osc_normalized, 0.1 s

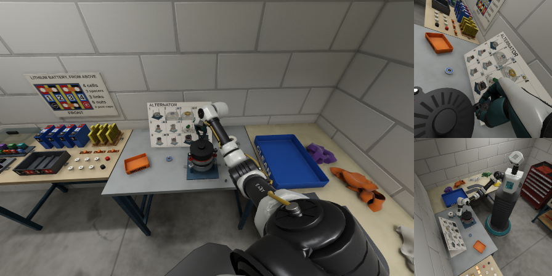R 593 -416 183, -1 -1 -100, 98 21 -1, 5, tips 14 32 124, 17 59 126, 6 44 66, -10 40 58, -22 39 53. Base. Head -37 41. Camera 60 -56 733, 60 -45 -66, -60 -80 0

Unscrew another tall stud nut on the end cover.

[-0.003, 0.001, 0.001, 0.003, 0.002, -0.329, 0.86, 0.000, 0.000, 0.000, 0.000, 0.000, 0.000, 0.000, 0.000, 0.000, 0.000, 0.000, 0.000, 0.000, 0.000, 0.000, 0.000, 0.000, 0.000, 0.000, 0.000]
